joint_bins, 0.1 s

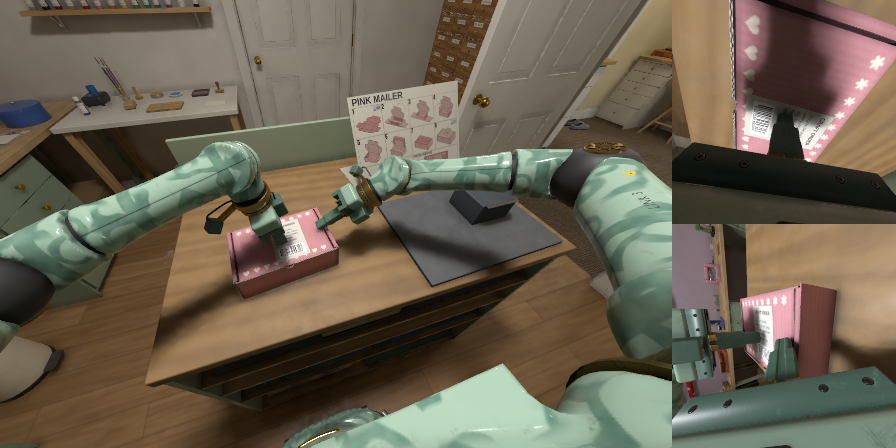R joints 91 50 -103 96 -54 39 -10, 519 -108 946, 12 81 -58, 29 -58 -76, 0. L joints 84 15 -79 87 110 -102 18, 503 -6 946, 3 -21 -98, 99 12 1, 0. Torso joints 314. Base. Head -18 47. Camera 150 -24 1349, 65 -21 -73, -31 -95 0

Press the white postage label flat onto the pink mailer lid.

128 128 128 128 128 128 128 1 129 120 127 121 128 128 129 0 128 128 128 128 128 128
